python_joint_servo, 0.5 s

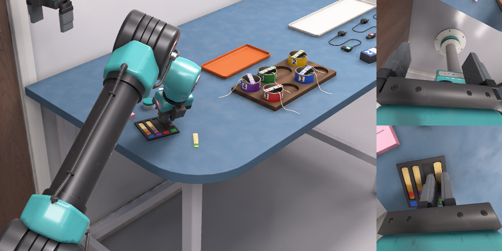R joints -19 62 75 3 27 133, 763 45 37, 25 43 -87, 87 -49 0, 11. L joints -7 25 92 -22 67 16, 620 307 302, 0 0 -100, 0 -100 0, 94. Camera -454 -813 943, 71 46 -53, 55 -84 1
right.servo_j([-0.325, 1.089, 1.311, 0.053, 0.470, 2.319])
right.gripper.move(0.011)
left.servo_j([-0.118, 0.440, 1.601, -0.379, 1.171, 0.280])
left.gripper.move(0.094)

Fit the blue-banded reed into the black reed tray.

right.servo_j([-0.322, 1.097, 1.311, 0.056, 0.462, 2.315])
right.gripper.move(0.008)
